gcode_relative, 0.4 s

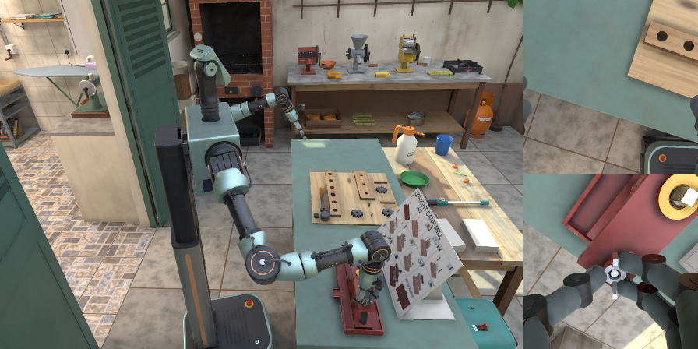R 452 -539 147, 3 1 -100, 89 45 4, 7, tips 0 -12 145, 12 13 146, -12 10 146. L 542 488 253, 44 0 -90, 0 -100 0, 126, tips 0 75 145, 12 -74 147, -12 -74 147. Base. Camera 8 -1210 1100, 15 83 -53, 98 -20 -4

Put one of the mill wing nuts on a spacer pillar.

T1 G91 G1 X-1.2 Y0.4 Z-4.6 A0.0 B0.0 C0.0 S4.9
T1 M100 (thumb) 0.0 -12.4 4.8
T1 M100 (index) 0.0 12.2 4.7
T1 M100 (middle) 0.0 9.4 3.4
